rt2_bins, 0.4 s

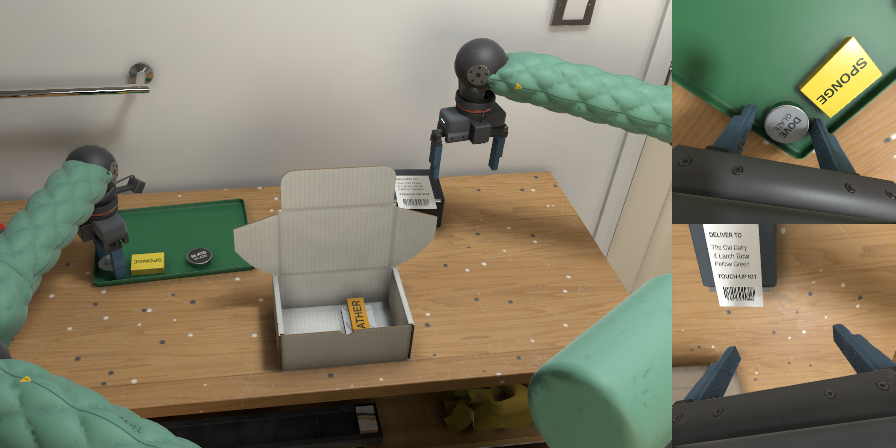R 776 -151 186, 0 0 -100, 0 -100 0, 110. L 872 510 17, 0 -1 -100, -93 -36 0, 65. Base. Camera -259 436 952, 75 -24 -62, -29 -96 3

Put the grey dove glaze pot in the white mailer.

0 128 128 128 128 128 128 0 128 128 128 129 129 128 153 128 128 128
